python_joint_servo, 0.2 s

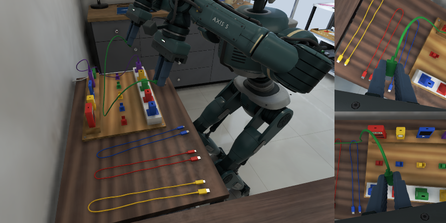R joints 108 35 -77 101 85 -96 -120, 508 -124 315, 47 5 -88, 9 -100 0, 11. L joints 112 39 -83 95 91 -99 -119, 511 177 306, 35 3 -94, 8 -100 0, 15. Torso joints 290. Base. Camera 710 672 614, -32 -72 -62, -91 41 0
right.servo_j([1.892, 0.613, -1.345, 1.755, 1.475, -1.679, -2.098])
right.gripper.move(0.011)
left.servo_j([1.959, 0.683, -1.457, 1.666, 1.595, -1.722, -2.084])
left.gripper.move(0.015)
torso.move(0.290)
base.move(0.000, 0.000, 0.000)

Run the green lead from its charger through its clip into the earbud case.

right.servo_j([1.893, 0.609, -1.346, 1.754, 1.474, -1.681, -2.096])
right.gripper.move(0.000)
left.servo_j([1.958, 0.688, -1.456, 1.669, 1.595, -1.720, -2.085])
left.gripper.move(0.000)
base.move(-0.006, -0.024, -0.043)
